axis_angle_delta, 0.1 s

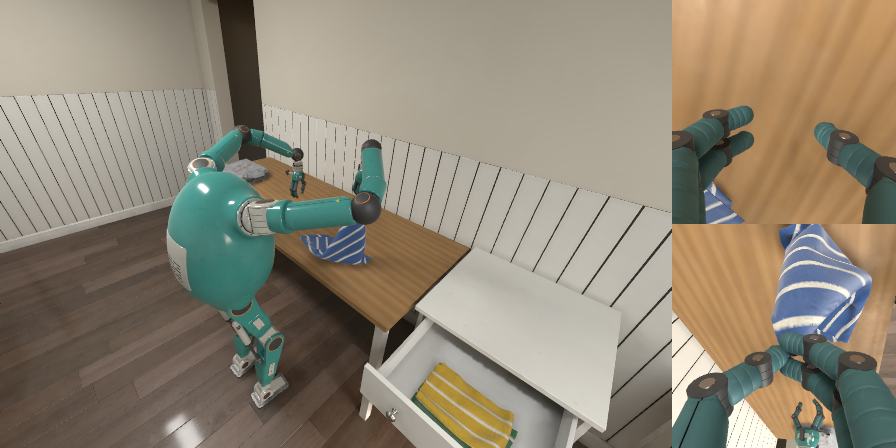R 470 -267 1156, 24 28 -93, -96 20 -19, 0, tips 0 -5 144, 12 5 146, -12 3 145. L 546 258 943, 2 -1 -100, 96 26 1, 49, tips 0 34 145, 12 -32 147, -12 -33 147. Base. Camera -395 -933 1666, 62 58 -52, 70 -71 5

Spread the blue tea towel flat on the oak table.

right position: 0.0 1.7 0.0; rotation: 0.96 -0.08 0.27 0.1; thumb: 0.0 0.3 -0.1; index: 0.0 -0.3 -0.1; middle: 0.0 -0.2 -0.1
left position: 0.0 0.0 0.0; gripper: 4.9; thumb: 0.0 0.0 0.0; index: 0.0 0.0 0.0; middle: 0.0 -0.1 0.0
base: 0.0 -1.5 0.0
